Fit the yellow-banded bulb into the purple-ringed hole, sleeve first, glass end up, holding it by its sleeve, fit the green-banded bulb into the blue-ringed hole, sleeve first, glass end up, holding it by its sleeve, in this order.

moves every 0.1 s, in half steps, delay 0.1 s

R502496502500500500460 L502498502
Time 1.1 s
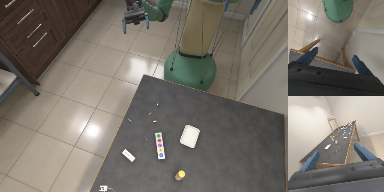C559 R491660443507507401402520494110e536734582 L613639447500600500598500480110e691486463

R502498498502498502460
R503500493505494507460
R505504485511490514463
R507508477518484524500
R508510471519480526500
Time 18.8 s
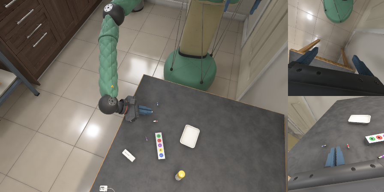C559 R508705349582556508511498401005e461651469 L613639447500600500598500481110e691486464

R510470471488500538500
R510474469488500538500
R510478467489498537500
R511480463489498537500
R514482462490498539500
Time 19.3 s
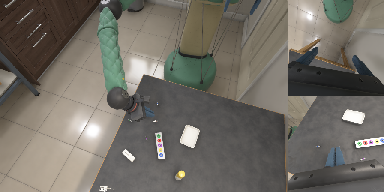C559 R511699340559580503515492401005e461640464 L613639447500600500598500481110e691486464

R514484462490496539500
R514486460490496539500
R512488460490498539500
R514490460490496539500
R514494460492496539500
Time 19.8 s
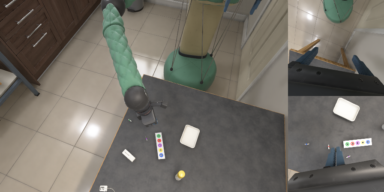C559 R513696329529596496520490403005e468630453 L613640447500600500598500481110e691486464

R514498460492496539500
R514498460492496539500
R512500462492496539500
R513502466492498539500
R513504466494498540500
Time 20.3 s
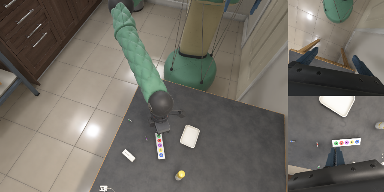C559 R516697319495599491527492404005e480623443 L613640447500600500598500481110e691486464

R510506467494496540500
R512510470494496540500
R509514473495496538500
R510518478497498534500
R507520487497498526500
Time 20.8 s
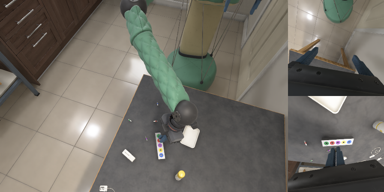C559 R519701310460591486531499405005e495621433 L613640447500600500598500481110e691486464

R505520495499498514500
R500514500499500506500
R502506502
hold
R502498502
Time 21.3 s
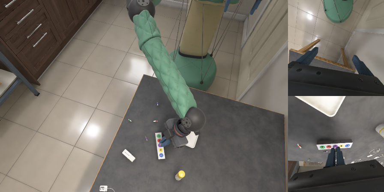C559 R519705308454587485532500405005e499622431 L613639447500600500598500481110e691486464

R502498502
hold
hold
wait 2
R499494504
R497494504
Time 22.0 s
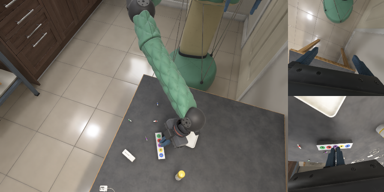C559 R519705309454587485532500405005e499622431 L613640447500600500598500481110e691486464

hold
hold
hold
R502500502
R501502504
R501502504
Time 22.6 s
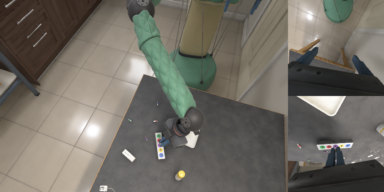C559 R519705309454587485532500405005e499622432 L613640447500600500598500481110e691486464

R499500504
R500500502
hold
R502496502
hold
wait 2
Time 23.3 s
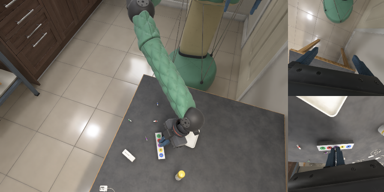C559 R518706309454587485532500405005e499623432 L613639447500600500598500481110e691486464

R502496502
R504496503498498500500
R504498503
R502500502
R502502502
R502502502
R502502502
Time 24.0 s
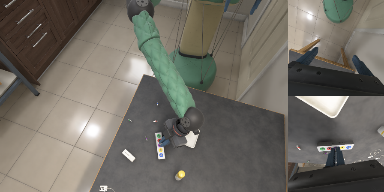C559 R519707309454587484533499405005e498623432 L613639447500600500598500481110e691486464

R502502502
hold
hold
R502494502
hold
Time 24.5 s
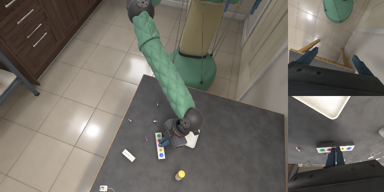C559 R519708309454587484533499405005e498624432 L613640447500600500598500481110e691486464

hold
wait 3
R502496500
hold
hold
hold
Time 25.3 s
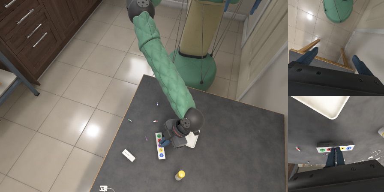C559 R519708309454587484533499405005e499624432 L613639447500600500598500481110e691486464

R502496502500500500510
hold
hold
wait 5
R499482504498502500500
R497470506497502495500
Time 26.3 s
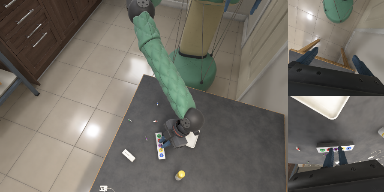C559 R519707309454588484532500405015e498623432 L613640447500600500598500481110e691486464

R492464511492504488500
R487470516488508479500
R480478520485510473500
R475484522484512468517
R475488524486512467500
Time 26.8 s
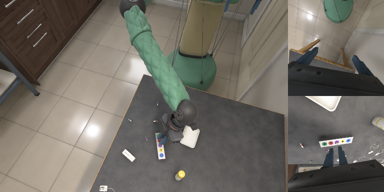C559 R515700312470592477524484404015e483622440 L613639447500600500598500481110e691486464

R475488526486512467500
R472490527486512467500
R470490529488512465500
R470492529490512466500
R470492529490512466500
